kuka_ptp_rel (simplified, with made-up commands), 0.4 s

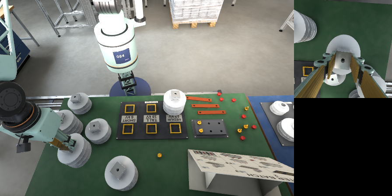R joints 26 43 94 -1 42 -1, 775 -368 256, 0 -1 -100, -41 -91 1, 40. Torso joints 202. Base. Camera 1078 -78 852, -56 14 -82, 32 94 -6

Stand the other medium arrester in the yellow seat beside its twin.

PTP_REL {A1 -5.93, A2 -4.07, A3 4.76, A4 0.23, A5 -0.88, A6 5.18}
GRIP(32.3)
